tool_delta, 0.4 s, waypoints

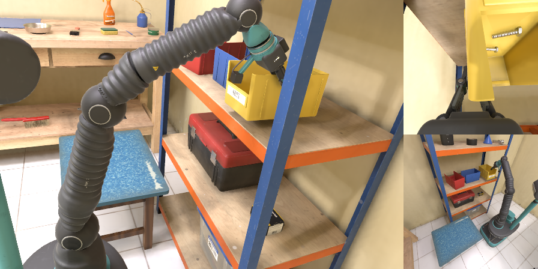R 246 246 766, 63 73 25, -37 0 93, 3. Camera 1324, 5 47 88, 99 -11 0

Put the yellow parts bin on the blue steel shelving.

R477506557498499498497
